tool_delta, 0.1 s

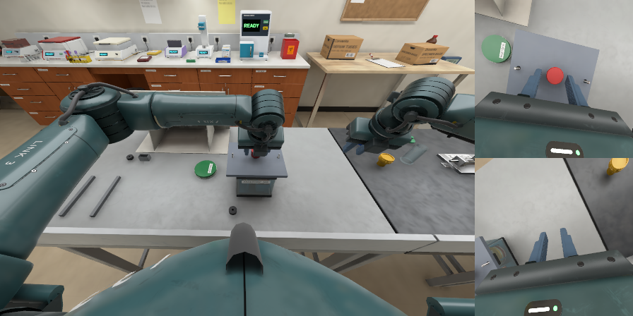R 344 317 348, 11 91 40, 96 0 -28, 26. L 59 339 362, 1 90 43, 100 0 -3, 47. Base. Camera 497, 0 71 70, 100 0 0

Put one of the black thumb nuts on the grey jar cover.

R500500499 L497488473502498495500 B500500500
